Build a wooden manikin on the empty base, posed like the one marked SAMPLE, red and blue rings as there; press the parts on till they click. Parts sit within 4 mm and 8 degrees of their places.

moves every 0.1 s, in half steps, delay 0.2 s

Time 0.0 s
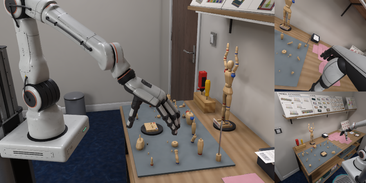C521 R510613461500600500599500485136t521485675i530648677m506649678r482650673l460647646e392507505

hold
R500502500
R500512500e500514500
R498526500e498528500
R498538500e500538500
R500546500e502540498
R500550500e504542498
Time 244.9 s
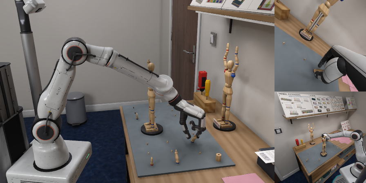C521 R562664526505599488600495500008t522545677i522587678m509562605r486557594l470555585e436554510

R498504498
R498500498
hold
Rt500504500i500497500
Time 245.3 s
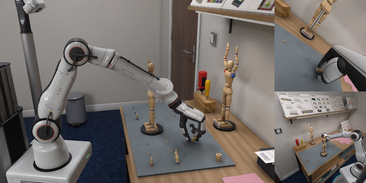C521 R562667526505599488600495500008t522545677i522587678m509562605r486557594l470555585e437554510

Rt500506500i500495500
Rt500506500
Rt500506500i501495500
Rt500501499i501495500
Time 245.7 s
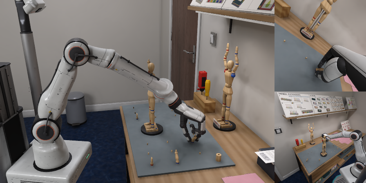C521 R562667526505599488600495500002t522550677i522583678m509562605r486557594l470555585e437554510

Rt500504498i500498499
Rt500508498i500496498m500500498r500500498l501500498
Rt501512497i501493497m500499495r500500496l501501496
R498498498498500500500t501510498r500500496
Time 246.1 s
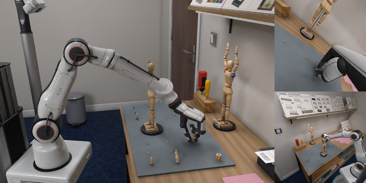C521 R562667526505599488600495500000t522551677i523581678m509562605r486557594l470555585e437554510

R498498502490500498500t501510497i501492498m500500495r500500496l501501496
R498496506482500498500m500500495r500500496l501501497
R498492506486500498500i501492497m500500496r500501496l501501497
R498488502494500498500m500500496r500501496l500501497
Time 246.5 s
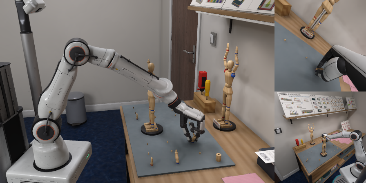C521 R562667526505598483600495500000t522553677i523580678m509562599r486557588l470557579e437554511

R498482498t501508497i501494497m500500496r500501496l500500497
R498478498t501507498i501495499m500500496r500501496l500501497
R498474498t501508497i501493498m500500496r499501496l500501497
R498474500t500505499i500496499m500501497r499502498
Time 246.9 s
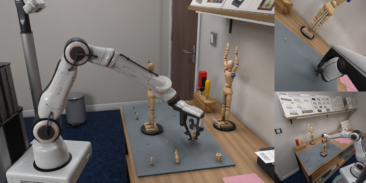C521 R562664526506597479600494500000t522553676i523581678m509562594r486558583l470558575e436554512

R498478500t500504499m500501500r499501500l500500501
R498484498t500504499m500500502r500500502
Rm500500503r500500502l501499502
R498496498r500500502l501499502
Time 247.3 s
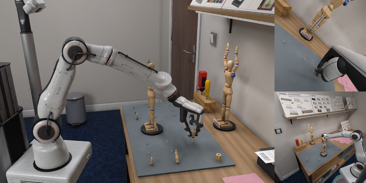C521 R562660527506597479600494500000t522552677i523581678m509563591r485560581l469559574e435553512

hold
hold
R498486498
R498472498
R496454500502500500500m500500501
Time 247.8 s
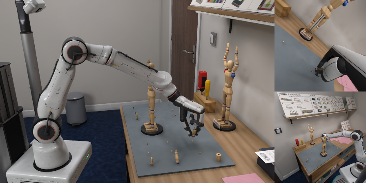C521 R562659526506597479600494500000t522552677i523581678m509563594r486559584l469558576e434553512

R496440500
R494420498506500500500
R492406498510498502500
R488400498514498502500
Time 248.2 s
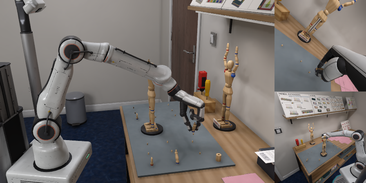C521 R562650527506598479600494500000t522552677i523581678m509563594r486559584l469558576e431552511

R486396500516498500500t500506498i501495498m500500499
R482398502518498502500i501494498m500500498r500501498l500501499
R476398506520498502500t500507498i501493498m500501497r500501497l500501498
R470400508518498502500t500508498i501492498m500501497r500501497l500501497
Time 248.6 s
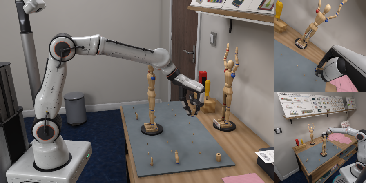C521 R560630527506599489600494501000t522553676i523581678m510563594r486559584l469558576e423549508

R462402512516498502500t501509497i502491497m500501497r500501497
R456410518510498502500
R448416524504498504500i501492497
R438422531498498504500
